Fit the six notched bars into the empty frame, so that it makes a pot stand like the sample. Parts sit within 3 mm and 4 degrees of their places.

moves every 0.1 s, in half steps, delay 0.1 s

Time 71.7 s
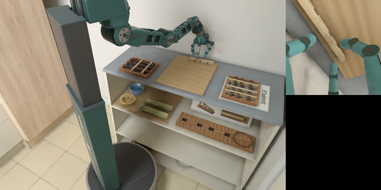C540 R592678563500600500400500492057t500456653i518511654m461522653e527624516

R498518496500500502500
R498524496
R500526498
R500524500
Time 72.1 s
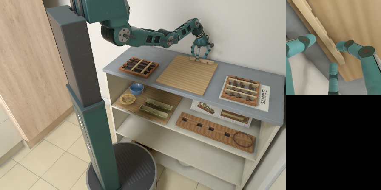C540 R592682562500600500400500492053t500455653i513507652m461522653e527625516

R500516500
hold
R500502500
hold
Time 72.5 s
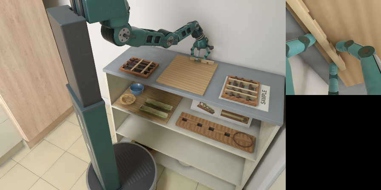C540 R592685562500600500400500492053t500455653i513507652m461522653e527625516

hold
Rt500506500i494497499m505497500
Ri492495497
Ri492495496
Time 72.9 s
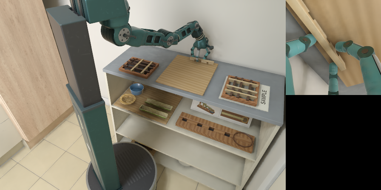C540 R592685562500600500400500492044t500460653i508505651m464521653e527625516

Ri492496496
Ri492495495
Ri491495494m502499499
Rt500502499m503498498
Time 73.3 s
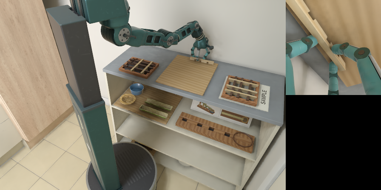C540 R592685562500600500400500492040t500460653i504502649m465520653e527625516

Rt500503499i492495494m504498498
Rt500504499m505497499
Rm506497499
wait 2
R500496500
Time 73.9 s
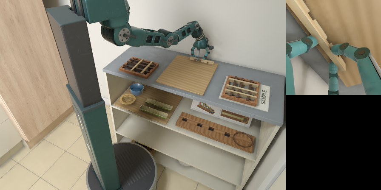C540 R592685562500600500400500492038t500461652i504502649m466519652e527625516

R500486500e500488498
R500470500e500472498
R500454500e500462498
R498450500e500462498
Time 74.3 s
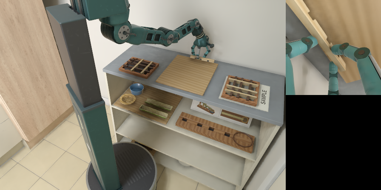C540 R592679562500600500400500492038t500461652i504502649m466519652e527620516

R498454500e500462498
R500460500e500462498
R500466500e500462498
R500464500e500462498
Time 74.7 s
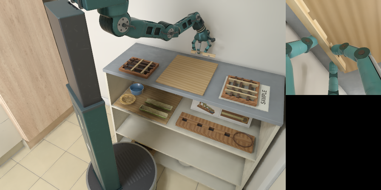C540 R592670562500600500400500492038t500461652i504502649m466519652e527612516

R500462500e500462498
R500462500e500462498
R500462500e500462498
R500468500e500462498
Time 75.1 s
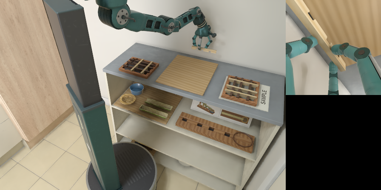C540 R592662562500600500400500492038t500461652i504502649m466519652e527604516

R500484500e500470498
Re500484498
hold
hold
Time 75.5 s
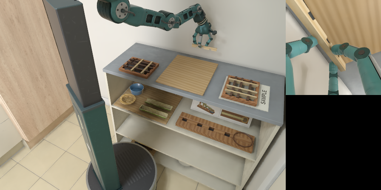C540 R592660562500600500400500492038t500461652i504502649m466519652e527600516

hold
R485512494500496500500
R463528486500494500500
R434550477500492500500
R415560471500488500500
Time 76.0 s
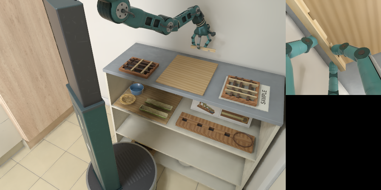C540 R587664561500600500401500489038t500461652i504502649m466519652e520613512

R399564463500486500500
R399558463500486500500
R434548475
R473540491
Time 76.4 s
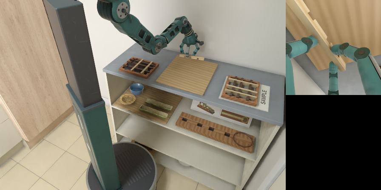C540 R567676553501600500402501480038t500461652i504502649m466519652e505633502

R498532500
R502528502
R502518500
R500512500
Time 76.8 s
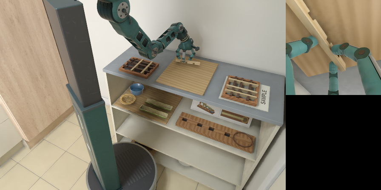C540 R566683553500600500402500480038t500461652i504502649m466519652e505634501

hold
R500502500
hold
hold
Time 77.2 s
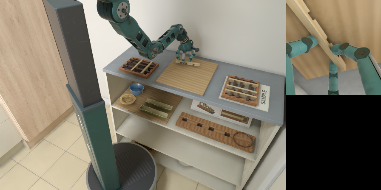C540 R566684553500600500402500480038t500461652i504502649m466519652e505634501

Rt500490500i506503502m493504500
Rt500489500i505503501
Rt500489500i505503501m493504500
Rt500497500i507504502
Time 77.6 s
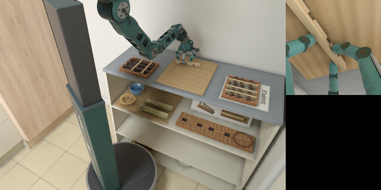C540 R566684553500600500402500480051t500452652i508505650m461522652e505634501

Rt500503500i504503502m500500501
Rt500505500i502501502m502499500
Rt500504500m502499500
hold
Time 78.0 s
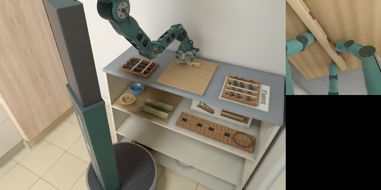C540 R566684553500600500402500480054t500454652i513507652m461523652e505634501

Rt500501500
Rt500501500
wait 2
R500484500
R500466500500502500500
R502456500500522500500
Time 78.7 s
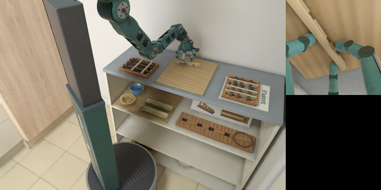C540 R566682553500600500402500480053t500455652i512507652m461523652e505633501

R500458500500544500500
R500470500500562500500
R498486500502568498500
R500494500511568493500
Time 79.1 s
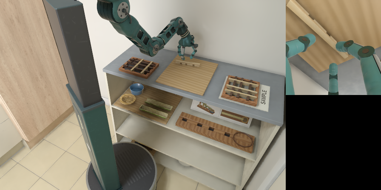C540 R566675553500600501401500514053t500455652i512507652m461523652e507629506

R498496498520566486500
R496496498528562481500
R496494498537558478500
R498494498541554478500
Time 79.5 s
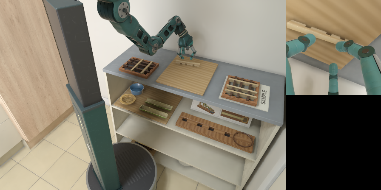C540 R566674553514598515419503558053t500455652i512507652m461523652e502633504

R498496498544552481500
R502496500546552487500
R504496502547554493500
R507494507544554501500
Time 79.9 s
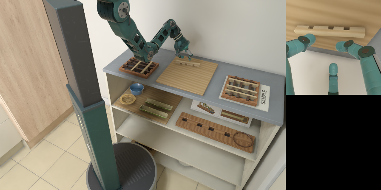C540 R567672553536587535446488584052t500455652i512507652m461523652e497639498

R511496511543556511500
R516494516540556520500
R520496518535556526500
R522498520533556530500
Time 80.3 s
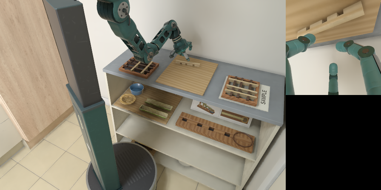C540 R569671556545578543485459590052t500455652i512507652m461523652e501636499

R522498520533556530500
R520498518533556532500
R517498514533556532500
R513498509533556532500
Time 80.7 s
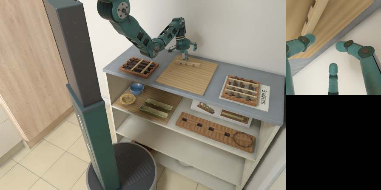C540 R574671560546578543532440574052t500455652i512507652m461523652e509630502

R508500505533554532500
R498500498533554532500
R491500491533556532500
R484500482533556532500
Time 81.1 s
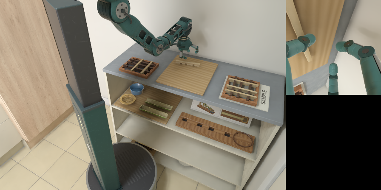C540 R574671561546578543569439538052t500455652i512507652m461523652e512630499

R478500480533556532500
R476500477533556532500
R476502477533556532500
R478506478529556533500
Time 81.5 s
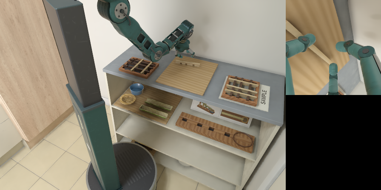C540 R570671557545578543588453492052t500455652i512507652m461523652e508637491

R482506482522554537500
R489506489510552543500
R496508496497550548500
R502508500483544550500
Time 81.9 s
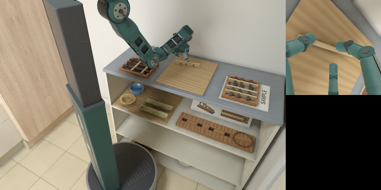C540 R566672553538586535586482452052t500455652i512507652m461523652e509637489

R504508502472538551500
R506508505467534551500
R504510504465532545500
R502514502475522530500
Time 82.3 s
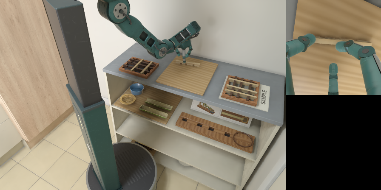C540 R566675553510599509573499431052t500455652i512507652m461523652e522623499

R500520500486512515500
R498516498
hold
hold
